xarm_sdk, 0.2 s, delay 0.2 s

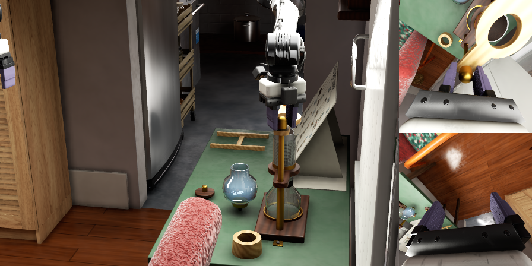R 537 12 379, 0 0 -100, 0 -100 0, 94. L 355 712 303, 1 0 -100, -68 73 0, 35. Base. Camera 1733 1199 845, -83 -42 -36, -44 90 -3
right.set_servo_cartesian([537.4, 12.4, 379.2, 180.0, 0.0, 0.0])
right.set_gripper_position(850)
left.set_servo_cartesian([354.8, 712.1, 303.5, -179.8, 0.3, -136.9])
left.set_gripper_position(314)
base.move(0.0, 0.0, 0.0)

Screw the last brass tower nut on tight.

right.set_servo_cartesian([537.3, 12.3, 379.3, 180.0, 0.0, 0.0])
left.set_servo_cartesian([354.0, 710.5, 304.6, -180.2, 0.3, -85.5])
base.move(0.0, -0.1, 0.0)
